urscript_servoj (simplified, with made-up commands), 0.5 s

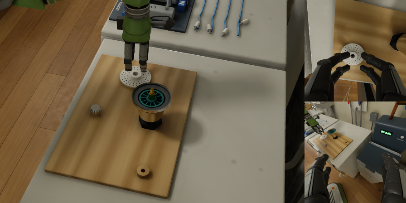R joints 4 8 45 82 95 -129 102, 590 -50 267, 36 70 -62, 85 -52 -10, 126, tips 18 -74 147, 18 74 147, -18 74 147, -18 -74 147. L joints 42 17 67 14 41 -118 116, 483 551 77, 3 0 -100, 47 -88 1, 25, tips 18 21 146, 18 -20 146, -18 -20 146, -18 20 146. Torso joints 733. Base. Camera 944 -181 807, -34 61 -71, 85 53 5
right: servoj([0.0734, 0.1389, 0.7883, 1.4394, 1.6560, -2.2557, 1.7806])
right: rq_move(0)
right: set_thumb([0.018, -0.074, 0.147])
right: set_index([0.018, 0.074, 0.147])
right: set_middle([-0.018, 0.074, 0.147])
right: set_ring([-0.018, -0.074, 0.147])
left: servoj([0.7289, 0.2945, 1.1698, 0.2378, 0.7127, -2.0656, 2.0305])
left: rq_move(205)
left: set_thumb([0.018, 0.021, 0.146])
left: set_index([0.018, -0.020, 0.146])
left: set_middle([-0.018, -0.020, 0.146])
left: set_ring([-0.018, 0.020, 0.146])
set_torso([0.733])
set_base([0.000, 0.000, 0.0000])

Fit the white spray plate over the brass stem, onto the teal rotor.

left: servoj([0.7428, 0.3141, 1.1219, 0.2314, 0.6907, -2.0447, 2.0033])
left: rq_move(202)
left: set_thumb([0.018, 0.021, 0.147])
left: set_index([0.018, -0.021, 0.147])
left: set_middle([-0.018, -0.021, 0.147])
left: set_ring([-0.018, 0.021, 0.147])
